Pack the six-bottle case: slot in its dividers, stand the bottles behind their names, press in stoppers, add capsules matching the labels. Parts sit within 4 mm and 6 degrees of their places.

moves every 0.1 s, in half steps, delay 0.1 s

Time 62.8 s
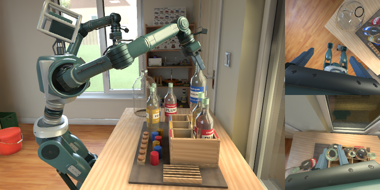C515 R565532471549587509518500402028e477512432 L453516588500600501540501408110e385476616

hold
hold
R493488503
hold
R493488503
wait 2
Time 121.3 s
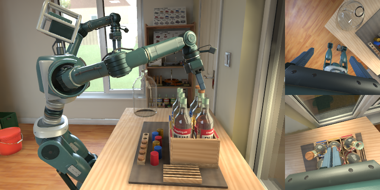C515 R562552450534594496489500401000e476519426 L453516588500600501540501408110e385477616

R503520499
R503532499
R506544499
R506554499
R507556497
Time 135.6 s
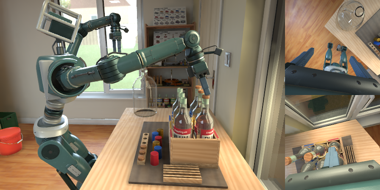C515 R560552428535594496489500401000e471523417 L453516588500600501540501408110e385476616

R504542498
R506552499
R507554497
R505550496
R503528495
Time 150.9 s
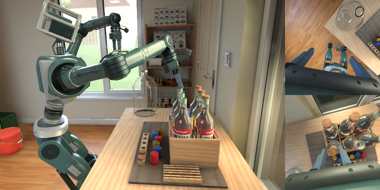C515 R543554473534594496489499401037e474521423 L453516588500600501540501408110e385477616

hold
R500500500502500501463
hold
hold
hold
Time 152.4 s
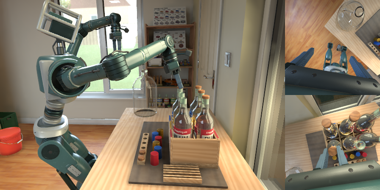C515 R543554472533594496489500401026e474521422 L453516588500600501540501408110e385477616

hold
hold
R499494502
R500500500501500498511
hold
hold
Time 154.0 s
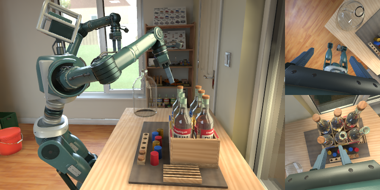C515 R526546461535594497489501401037e462526408 L453516588500600501540501408110e385477616

R430576450
R442592460
R452602467
R457606470
R459606471502500501500e435542472 Le501500498
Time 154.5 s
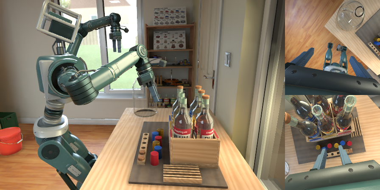C515 R511568449534594496488500401037e444538395 L453516588500600501540501408110e385477616

R460606474e433540475
R461604475e437536483
R461604472e439524487
R464598474
R465590477502500501500
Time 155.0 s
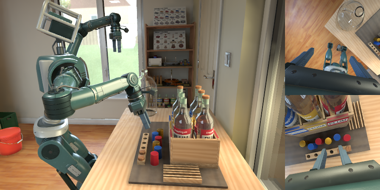C515 R500596442534594496488500401037e428546391 L453516588500600501540501408110e385476616

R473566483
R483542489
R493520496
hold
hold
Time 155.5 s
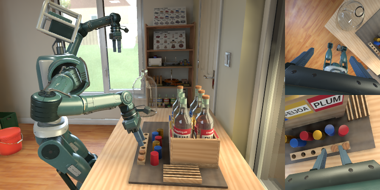C515 R495608438534594496489500401037e423546390 L453516588500600501540501408110e385476616

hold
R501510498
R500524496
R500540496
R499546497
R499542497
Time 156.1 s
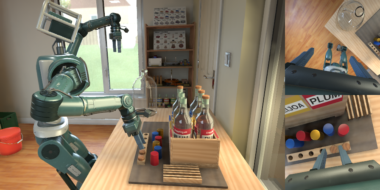C515 R496614438534594496489500401037e424545390 L453516588500600501540501408110e385476616

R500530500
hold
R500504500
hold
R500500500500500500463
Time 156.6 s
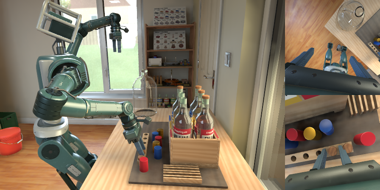C515 R496619438534594496489500401037e426545390 L453516588500600501540501408110e385476616

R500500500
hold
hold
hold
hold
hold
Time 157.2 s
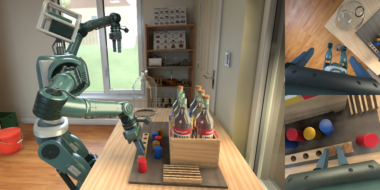C515 R496619438534594496489500401025e426545390 L453516588500600501540501408110e385476616

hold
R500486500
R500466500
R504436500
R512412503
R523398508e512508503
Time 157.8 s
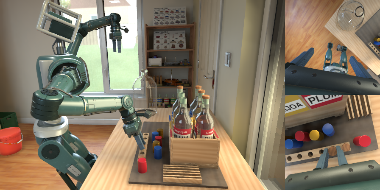C515 R497607438534594496489500401025e423545390 L453516588500600501540501408110e385476616

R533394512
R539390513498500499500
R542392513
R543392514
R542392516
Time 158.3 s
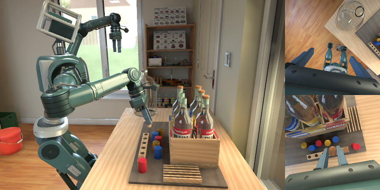C515 R506579441534594496489500401025e435542392 L453516588500600501540501408110e385476616

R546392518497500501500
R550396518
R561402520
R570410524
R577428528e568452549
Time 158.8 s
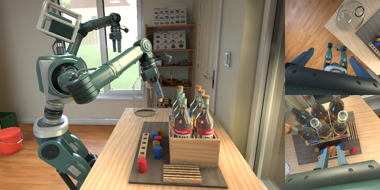C515 R521553447533594496489500401025e454532401 L453516588500600501540501408110e385476616

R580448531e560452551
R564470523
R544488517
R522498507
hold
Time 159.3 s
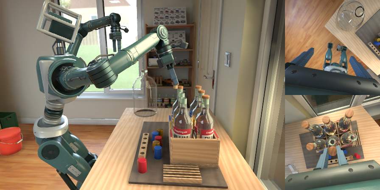C515 R535545452533594496489500401025e464524410 L453516588500600501540501408110e385477616

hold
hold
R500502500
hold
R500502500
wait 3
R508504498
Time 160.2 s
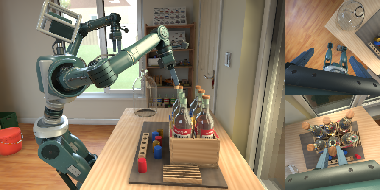C515 R535545452534594496489500401025e464524410 L453516588500600501540501408110e385477616

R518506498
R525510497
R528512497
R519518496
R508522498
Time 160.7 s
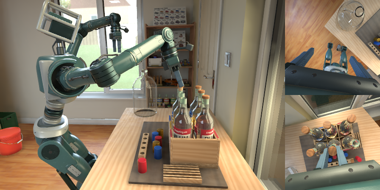C515 R540548451533594496489500401025e466525412 L453516588500600501540501408110e385477616

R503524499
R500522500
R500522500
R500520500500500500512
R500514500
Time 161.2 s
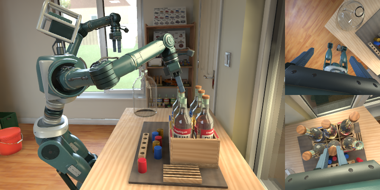C515 R540554451534594496489500401029e465527411 L453516588500600501540501408110e385477616

hold
hold
R500496500
R500486500
R500474500
R504474500
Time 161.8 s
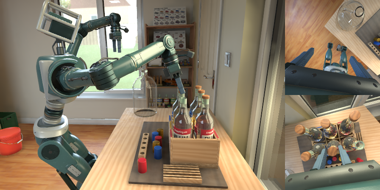C515 R540553451534594496489500401037e466526411 L453516588500600501540501408110e385477616

R508484498500500500463
hold
R503504499
R500508500
R500508500
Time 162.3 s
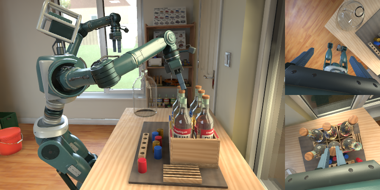C515 R541551451534594496489500401011e466526412 L453516588500600501540501408110e385477616

R500508500
R500510500
R500520500
R503532499
R503544499
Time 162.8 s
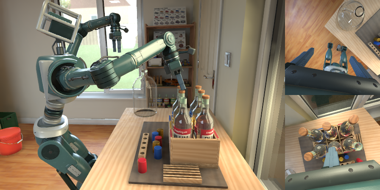C515 R541551451535594496489500401000e466526411 L452516588500600501540501408110e385477616

R506554499
R506556499
R504550498
R502530497
R499508497499500509532
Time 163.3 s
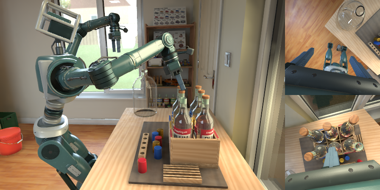C515 R541552451537593496489500401000e466526411 L452516588500600501540500408110e385477616

R496500500
R492496502501500503537
R492496502
hold
hold
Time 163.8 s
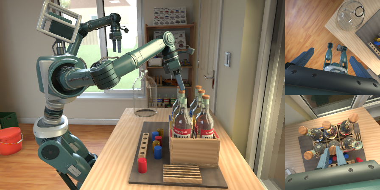C515 R540551451534594496489500401030e466526411 L453516588500600501540501408110e385477616

hold
hold
R500502500
R500512500
R500520500
R500520500
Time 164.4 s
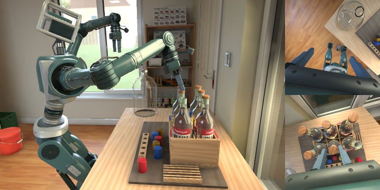C515 R540552451534594496489500401037e466527411 L453516588500600501540501408110e385477616

R500512500
hold
hold
R500500500500500500463
hold
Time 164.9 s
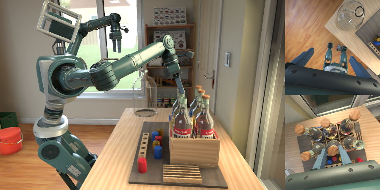C515 R540555451534594496489500401037e465527411 L453516588500600501540501408110e385477616

hold
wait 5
R500498500
R500494500
R500490500
hold
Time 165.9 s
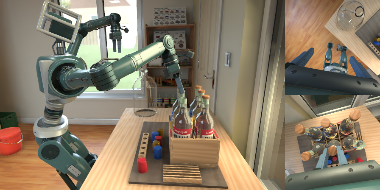C515 R540555451533594496489500401026e466527411 L453516588500600501540501408110e385477616

hold
hold
R499494502
R499500502501500498511
hold
R498504499
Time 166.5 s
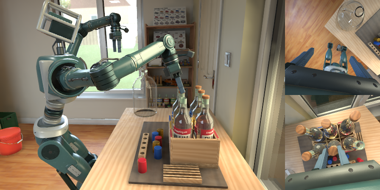C515 R540554451534594497489500401037e465527411 L453516588500600501540501408110e385477616

hold
R500502500e497494498
R498482499
R494460498
R471450486498500499500
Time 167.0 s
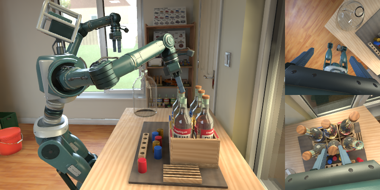C515 R540551451534594497489500401037e465525411 L453516588500600501540501408110e385476616

R446454470
R418472454
R403494447
R400520445
R405542448
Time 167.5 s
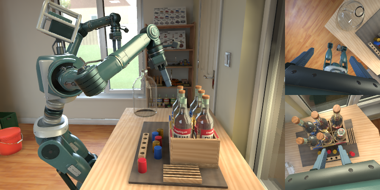C515 R520546440535594496489500401037e452532400 L453516588500600501540501408110e385476616

R417566456501500503500
R429584463e413560465
R446600472e419562474
R460608481
R471612486
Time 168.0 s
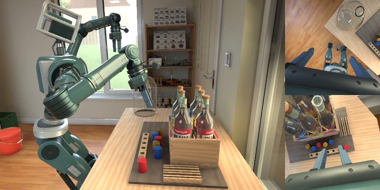C515 R503568431534594496488500401037e431547391 L453516588500600501540501408110e385477615

R474614488502500501500
R476614489e437524495
R476614489e442524498
R478608490
R478598490
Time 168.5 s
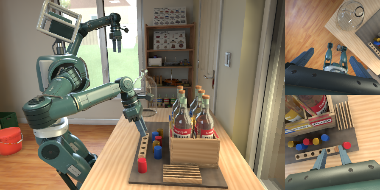C515 R497597428534594496488500401037e415552390 L453516588500600501540501408110e385476616

R484572492
R492546495e484508499
R497522498e493508500
hold
hold
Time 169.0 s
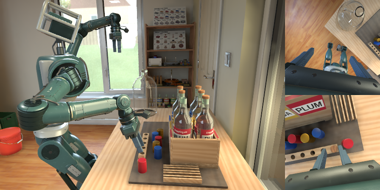C515 R494609427534594496489500401037e412552390 L453516588500600501540501408110e385477616

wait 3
R500498500
hold
R500498500
hold
hold
R501512498
R499526497
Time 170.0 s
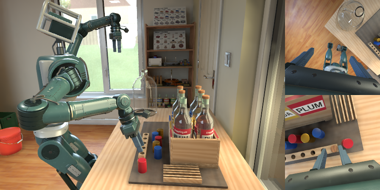C515 R494608427534594496489500401037e412552390 L453516588500600501540501408110e385477616

R499540497503500499500
R498546499
R498540499
R500528500
R500514500
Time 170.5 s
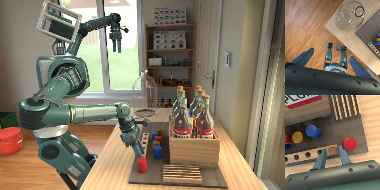C515 R494618426534594497489500401037e413551390 L453516588500600501540501408110e385477616

hold
hold
R500500500500500500463
hold
hold
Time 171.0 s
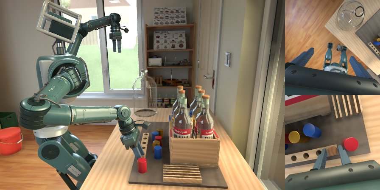C515 R494619426534594497489501401028e413551390 L453516588500600501540501408110e385477616

hold
hold
hold
R500486500e496508502
R500468500
R504438500
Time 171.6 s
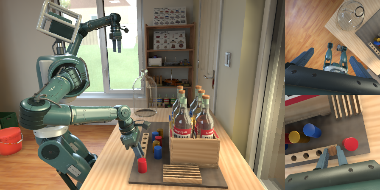C515 R494618426534594497489501401025e412552390 L453516588500600501540501408110e385477616

R510414499e504496500
R521398501497500501500e522498500
R533392505e540498500
R540390504
R541390503
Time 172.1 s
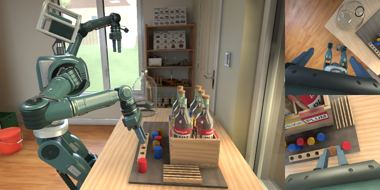C515 R499593427534594496489500401025e419551390 L453516588500600501540501408110e385476616

R541392503
R541392503
R541392503
R543392504498500499500
R553396506
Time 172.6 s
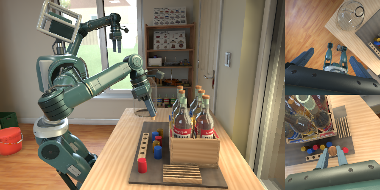C515 R510565428534594497489501401025e436542392 L453516588500600501540501408110e385477616

R565408506
R579430511
R586452511
R568476509
R546492503
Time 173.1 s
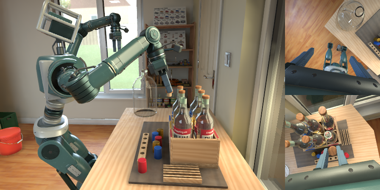C515 R528546430534594497489501401025e454531401 L453516588500600501540501408110e385477616

R523498501
hold
hold
hold
hold
R507504500e499490502
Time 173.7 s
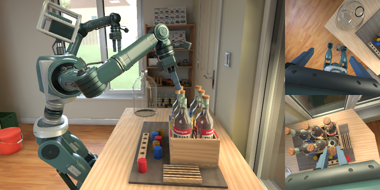C515 R532545431534594497489500401025e456531402 L453516588500600501540501408110e385477616

R517508499e508490505
R526510500e509490508
R528516501e515496510
R519518500e508504505
R507522500e497502498
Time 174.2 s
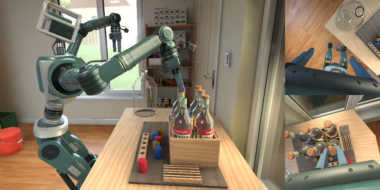C515 R537548431534594497489501401025e458529404 L453516588500600501540501408110e385476616

R501524498e492504495
R500522500e496508495
R497524501
R500520500500500500512
R500512500
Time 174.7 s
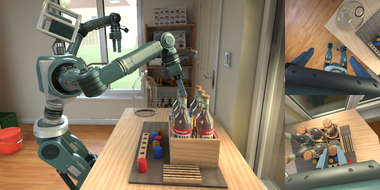C515 R538554431535594496489500401025e456531403 L453516588500600501540501408110e385476616

hold
R500502500
R500498500
R500484500
R500472500
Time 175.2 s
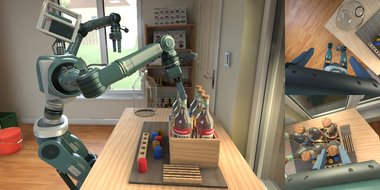C515 R538555431534594496489500401037e457531403 L453516588500600501540501408110e385476616

R504472498
R509482497500500500463
R507496497
R503504499
R500508500
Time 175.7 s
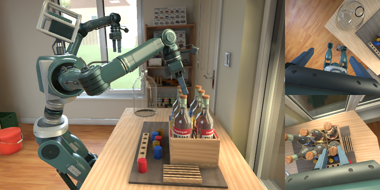C515 R539550430534594497489500401021e458529404 L453516588500600501540501408110e385476616

R500508500
R500508500
R500510500
R503518499
R503530499
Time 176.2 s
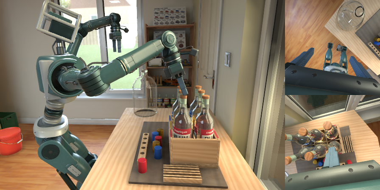C515 R539551430535594496489500401000e458530404 L453516588500600501540501408110e385476616

R504542498
R506552499
R506554499
R505548496
R502528497
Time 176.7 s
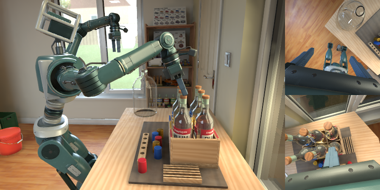C515 R539552431538592496489501401000e457531403 L452516588500600501540500408110e385476616

R499506497499500509532
R496498500
R493494500501500503537
R492494502
hold
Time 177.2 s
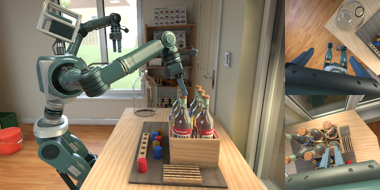C515 R538551430534594496489500401022e457530404 L453516588500600501540501408110e385477616

R500500500
hold
hold
R500502500
R500510500
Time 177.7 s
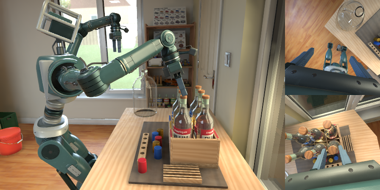C515 R538551430534594496489500401037e457530404 L453516588500600501540501408110e385476616

R500520500
R500520500
R500512500
hold
hold
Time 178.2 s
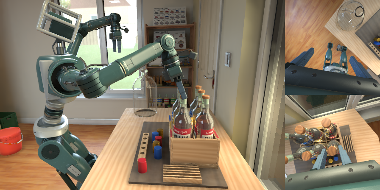C515 R538554430534594496489500401037e457531403 L453516588500600501540501408110e385476616

R500500500500500500463
hold
hold
R500502500
hold
R501500498
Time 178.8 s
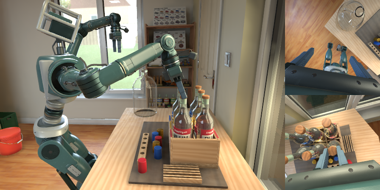C515 R538554431534594496489500401026e457531403 L453516588500600501540501408110e385476616

R501498498
R498494499
R498490499
hold
hold
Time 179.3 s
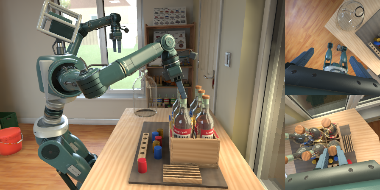C515 R538554430534594496489500401026e457531403 L453516588500600501540501408110e385476616

hold
R499496502
R499500502500500500511
hold
R500502500
hold
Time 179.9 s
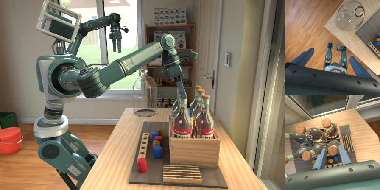C515 R538554431534594496489500401037e457531403 L453516588500600501540501408110e385476616

R498500499
R498482499
R495464504500502500500
R481456526499508497500
R463462550499518497500
